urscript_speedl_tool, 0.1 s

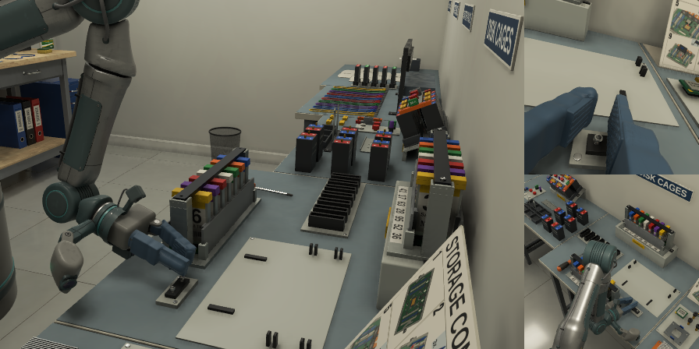R -125 439 760, 87 29 -40, -43 3 -90, 16. Base. Camera 1343, 1 34 94, 100 -2 0

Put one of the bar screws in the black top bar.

speedl(in_tool([-0.005, -0.002, -0.001, 0.00, 0.00, 0.00]), a=5)
rq_move(210)
set_base([0.000, 0.000, 0.00])
